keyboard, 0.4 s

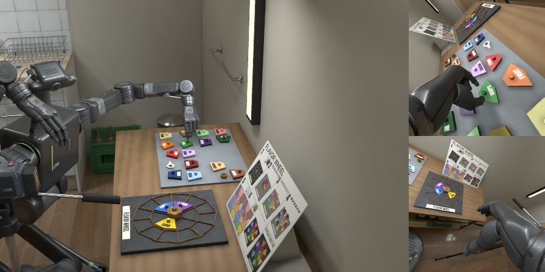R -483 603 1272, -1 100 1, 96 1 -28, 96, tips 15 -12 123, 21 106 124, 4 106 125, -13 107 122, -28 104 102. L -91 932 1978, 0 100 0, -15 0 99, 17, tips 15 -25 125, 15 -69 126, 6 -44 74, -10 -40 66, -22 -39 60. Base. Camera 997, -1 43 90, 100 1 0

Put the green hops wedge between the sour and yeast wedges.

L> d1 f19 x10 thumb 0 -6 0 index 0 6 0
